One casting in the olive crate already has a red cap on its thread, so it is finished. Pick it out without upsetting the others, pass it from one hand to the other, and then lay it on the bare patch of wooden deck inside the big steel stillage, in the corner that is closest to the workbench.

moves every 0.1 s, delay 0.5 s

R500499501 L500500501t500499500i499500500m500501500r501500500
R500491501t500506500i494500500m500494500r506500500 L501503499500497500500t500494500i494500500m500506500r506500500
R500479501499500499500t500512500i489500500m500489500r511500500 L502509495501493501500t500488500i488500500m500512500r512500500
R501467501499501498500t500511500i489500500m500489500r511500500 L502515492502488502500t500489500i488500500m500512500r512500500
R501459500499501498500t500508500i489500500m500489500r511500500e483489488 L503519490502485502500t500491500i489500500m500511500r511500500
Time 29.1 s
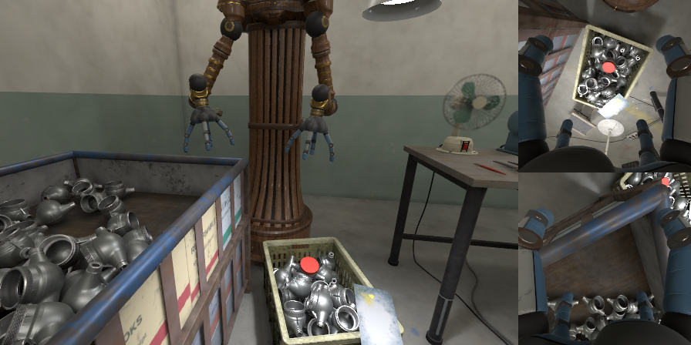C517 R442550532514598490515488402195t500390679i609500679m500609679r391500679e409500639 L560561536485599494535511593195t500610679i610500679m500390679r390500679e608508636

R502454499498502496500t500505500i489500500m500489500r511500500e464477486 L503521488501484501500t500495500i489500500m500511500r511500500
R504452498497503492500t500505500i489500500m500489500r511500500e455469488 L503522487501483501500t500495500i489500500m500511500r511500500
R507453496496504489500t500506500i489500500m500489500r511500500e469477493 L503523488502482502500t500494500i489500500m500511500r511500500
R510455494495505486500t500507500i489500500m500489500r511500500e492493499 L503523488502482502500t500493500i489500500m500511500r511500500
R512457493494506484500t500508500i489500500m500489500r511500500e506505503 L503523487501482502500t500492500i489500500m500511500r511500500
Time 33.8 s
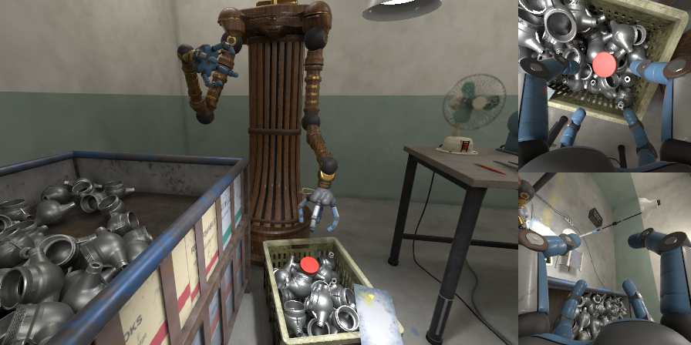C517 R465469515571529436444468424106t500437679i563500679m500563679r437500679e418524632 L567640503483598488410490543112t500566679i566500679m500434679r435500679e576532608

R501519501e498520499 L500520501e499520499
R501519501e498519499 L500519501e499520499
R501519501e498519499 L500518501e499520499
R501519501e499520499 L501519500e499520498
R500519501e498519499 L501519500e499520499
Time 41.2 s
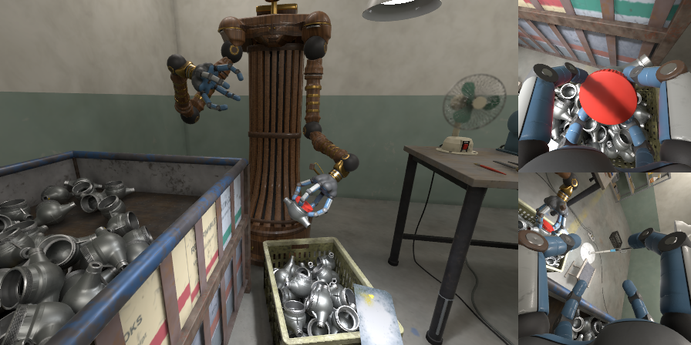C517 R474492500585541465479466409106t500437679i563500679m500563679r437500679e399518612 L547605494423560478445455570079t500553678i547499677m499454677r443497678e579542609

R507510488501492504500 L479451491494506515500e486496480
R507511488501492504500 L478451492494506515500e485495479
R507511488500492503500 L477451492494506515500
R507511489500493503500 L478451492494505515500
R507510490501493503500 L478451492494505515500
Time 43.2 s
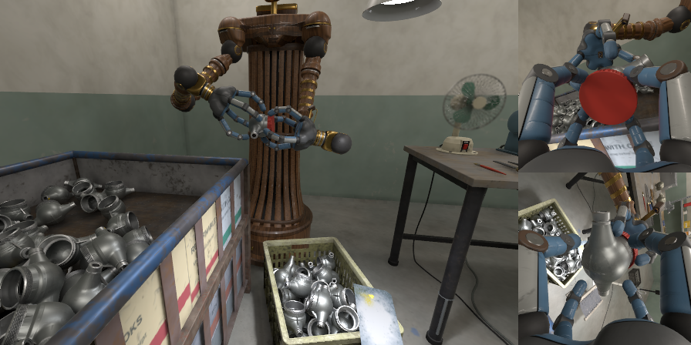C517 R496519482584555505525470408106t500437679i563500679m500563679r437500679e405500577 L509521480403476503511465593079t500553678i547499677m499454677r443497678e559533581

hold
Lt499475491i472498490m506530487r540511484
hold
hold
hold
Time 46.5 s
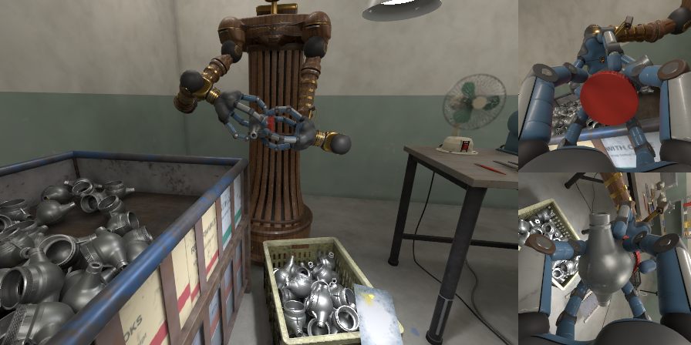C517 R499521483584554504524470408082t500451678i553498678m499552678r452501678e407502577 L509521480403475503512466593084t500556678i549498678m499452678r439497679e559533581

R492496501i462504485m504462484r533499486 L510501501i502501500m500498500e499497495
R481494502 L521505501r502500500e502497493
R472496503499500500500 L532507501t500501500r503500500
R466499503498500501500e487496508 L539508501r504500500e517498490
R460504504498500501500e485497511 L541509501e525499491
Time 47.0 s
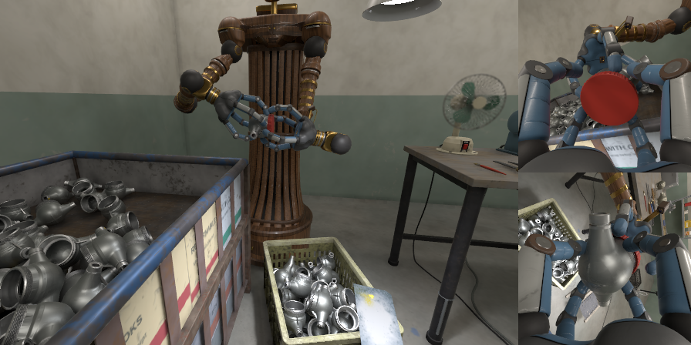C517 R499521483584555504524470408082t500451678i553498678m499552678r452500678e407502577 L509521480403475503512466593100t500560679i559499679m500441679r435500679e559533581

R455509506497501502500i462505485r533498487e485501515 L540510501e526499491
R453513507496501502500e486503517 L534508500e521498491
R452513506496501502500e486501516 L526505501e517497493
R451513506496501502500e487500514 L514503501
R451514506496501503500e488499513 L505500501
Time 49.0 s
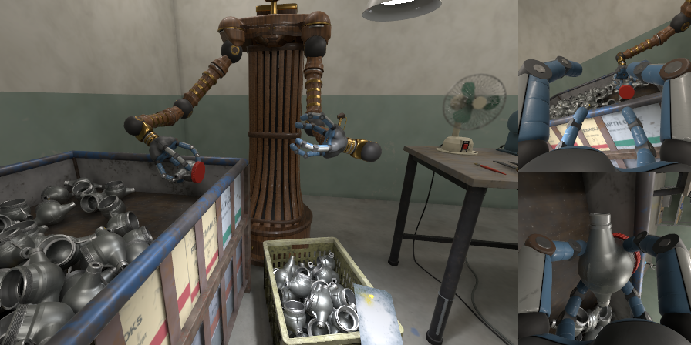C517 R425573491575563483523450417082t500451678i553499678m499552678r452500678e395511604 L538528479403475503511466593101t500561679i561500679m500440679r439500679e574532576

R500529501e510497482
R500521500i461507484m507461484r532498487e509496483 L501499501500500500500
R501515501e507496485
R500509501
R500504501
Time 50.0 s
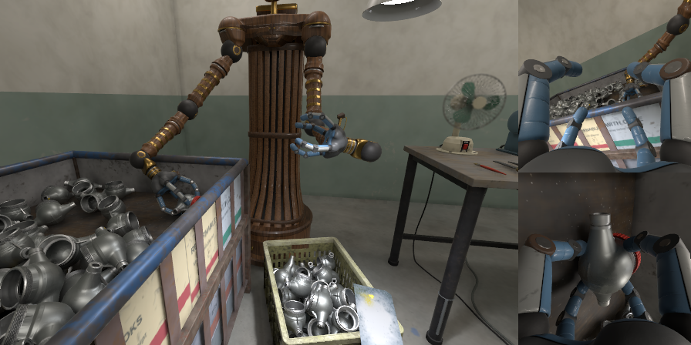C517 R422606491573564478523446419082t500451678i554499678m499553678r452500678e403511592 L538528479403475503511465593101t500561679i561500679m500440679r439500679e574532576

Rt500507498i487503497m502487497r510499497
Rt500499500i500500501m500500501r499500500
Rt500499500i501500500m500501500
Rt500498500i501500500m500501500r499500500
Rt500498500i501500500m500501500r499500500
Rt500495500i503501500m501503500r495500500
Rt500490500i508501500m501508500r489500500
Ri509502500m501508500
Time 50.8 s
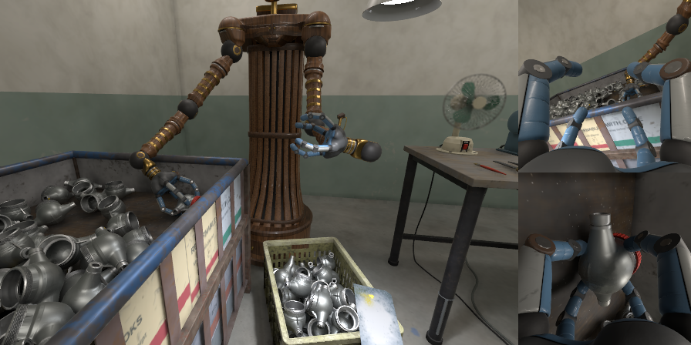C517 R421606491574564478523446419085t500450678i556499679m499555679r450501678e404511592 L538528479403475503511465593101t500561679i561500679m500440679r439500679e574532576

R501499501t500495501i505501500m501504500
R500498502i499500500m501500500r498499501
R495491503499500499500i497500500m500499500
R488483505t500498501
R483476506t500499500
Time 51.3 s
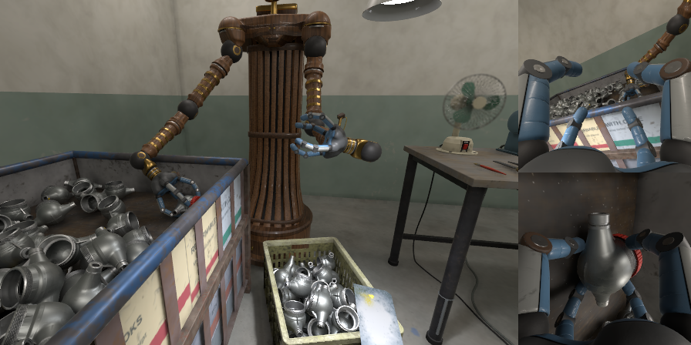C517 R422607491573565478524447419100t500441678i562499679m500561679r442501678e404512592 L538528479403475503511465593101t500561679i561500679m500440679r439500679e574532576

R481471507500499499500t500501500
R483464506
R486457505e483495514
R492453504e483495515
R496451502e486494512
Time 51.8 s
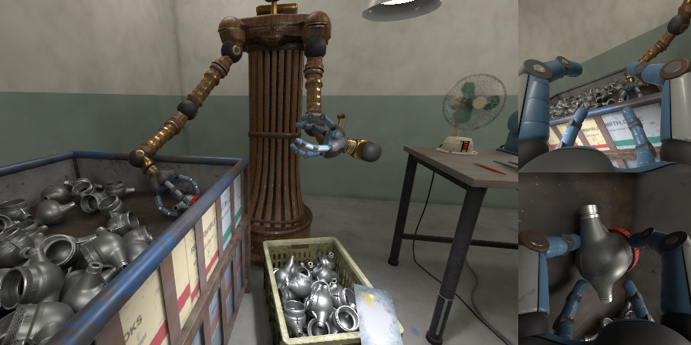C517 R418602492573564478523446419105t500437679i563500679m500562679r438500679e400512597 L538528479403475503511465593101t500561679i561500679m500440679r439500679e574532576

R498450502e488493508
R498451501e489492505
R498456501e490492502
R499462501e491491500
R500469501
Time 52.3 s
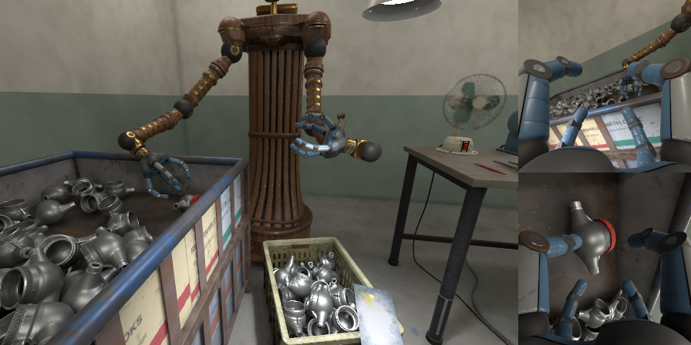C517 R410581495573564478523446419104t500438679i562500679m500562679r438500679e392511607 L538528479403475503511465593101t500561679i561500679m500440679r439500679e574532576

R500475501
R500486501
R501495501
hold
hold
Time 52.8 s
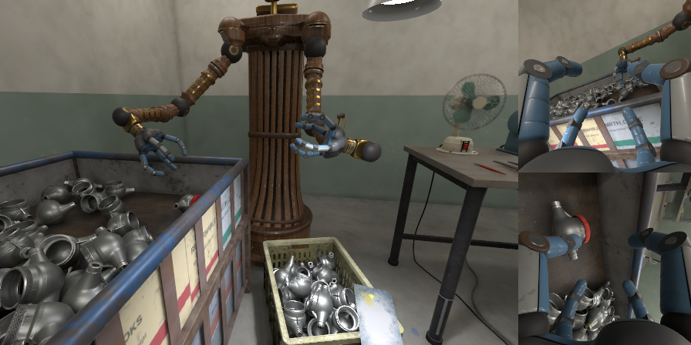C517 R409557495573564478523446419104t500438679i562500679m500562679r438500679e386507611 L538528479403475503511465593101t500561679i561500679m500440679r439500679e574532576

hold
hold
R502498500
hold
hold
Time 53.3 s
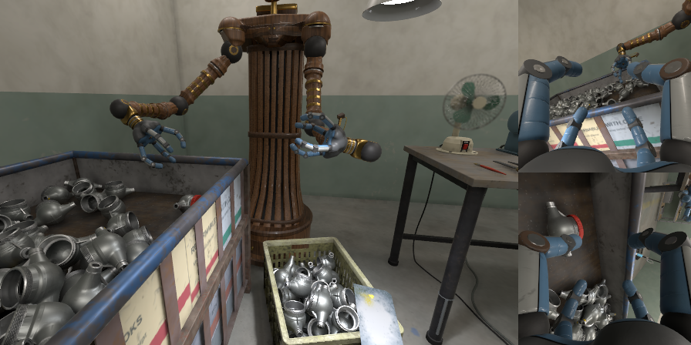C517 R408553495574564478523446419104t500438679i562500679m500562679r438500679e385507611 L538528479403475503511465593101t500561679i561500679m500440679r439500679e574532576

hold
hold
hold
hold
hold
hold
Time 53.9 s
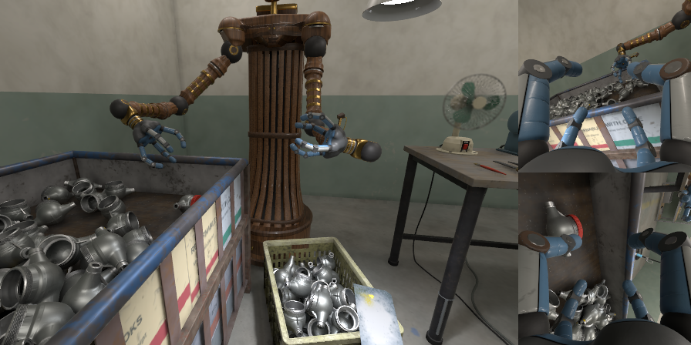C517 R409552495574564478523446419104t500438679i562500679m500562679r438500679e386507611 L538528479403475503511465593101t500561679i561500679m500440679r439500679e574532576

hold
hold
hold
hold
hold
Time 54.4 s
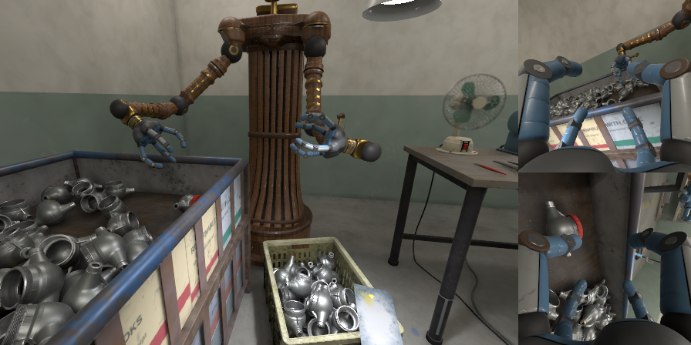C517 R409552495574564478523446419104t500438679i562500679m500562679r438500679e386507611 L538528479403475503511465593101t500561679i561500679m500440679r439500679e574532576

done
